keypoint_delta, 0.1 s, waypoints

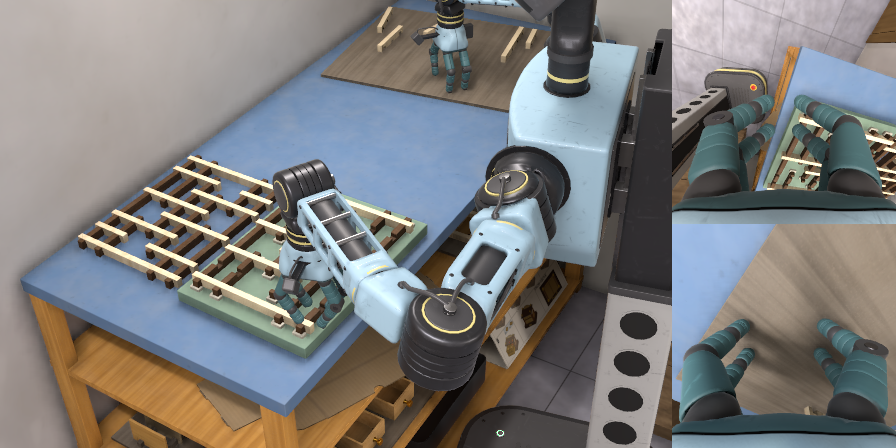R 201 1089 1997, 0 100 0, -29 0 96, 69, tips 18 -43 131, 19 42 131, -19 43 131, -19 -43 131. L -87 967 1080, -1 100 1, -95 -1 31, 20, tips 19 18 131, 19 -18 131, -19 -18 131, -19 18 131. Base. Camera 1911, -3 60 80, 100 6 0

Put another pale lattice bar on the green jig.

R493506490502501496500500505t500497500i500501501m500499500r500500500 L499500501501500500501500499t500499500i500500500m500501500r500499500 B500500500
